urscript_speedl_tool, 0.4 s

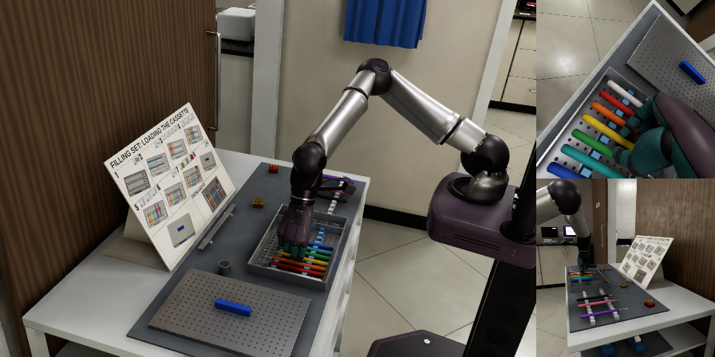R 121 747 988, 10 95 29, -29 31 -90, 6, tips 15 32 124, 15 62 126, 7 43 74, -10 40 66, -21 39 60. Base. Camera 1646, 2 48 88, 100 -5 0

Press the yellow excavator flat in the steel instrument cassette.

speedl(in_tool([-0.001, -0.003, 0.001, 0.00, 0.00, 0.00]), a=5)
rq_move(239)
set_thumb([0.000, 0.000, 0.000])
set_index([0.000, 0.000, 0.000])
set_middle([0.000, 0.000, 0.000])
set_ring([0.000, 0.000, 0.000])
set_little([0.000, 0.000, 0.000])
set_base([0.000, 0.000, 0.000])
